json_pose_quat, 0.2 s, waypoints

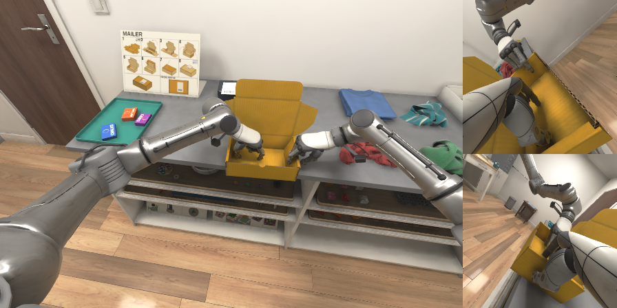R 648 -137 42, 5 29 -96, -5 96 29, 5, tips 17 39 133, 17 70 135, 7 50 65, -11 47 60. L 672 26 19, 14 -1 -99, -5 100 -2, 36, tips 13 -15 134, 16 -87 136, 7 -47 80, -11 -44 71. Base. Head 9 46. Camera 129 12 591, 69 10 -72, 15 -99 0
{"right": {"position": [0.648, -0.137, 0.042], "rotation": [0.026, -0.019, 0.989, 0.147], "gripper": 0.005, "thumb": [0.017, 0.039, 0.133], "index": [0.017, 0.070, 0.135], "middle": [0.007, 0.050, 0.065], "ring": [-0.011, 0.047, 0.060]}, "left": {"position": [0.672, 0.026, 0.019], "rotation": [0.069, -0.028, 0.997, -0.007], "gripper": 0.036, "thumb": [0.013, -0.015, 0.134], "index": [0.016, -0.087, 0.136], "middle": [0.007, -0.047, 0.080], "ring": [-0.011, -0.044, 0.071]}, "base": [0.000, 0.000, 0.000], "head": [0.149, 0.800]}

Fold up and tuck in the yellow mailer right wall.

{"right": {"position": [0.648, -0.137, 0.031], "rotation": [0.018, -0.018, 0.989, 0.143], "gripper": 0.000, "thumb": [0.017, 0.045, 0.131], "index": [0.018, 0.060, 0.133], "middle": [0.007, 0.048, 0.068]}, "left": {"position": [0.674, 0.025, 0.017], "rotation": [0.067, -0.028, 0.997, -0.008], "index": [0.016, -0.086, 0.136], "middle": [0.007, -0.047, 0.079]}}
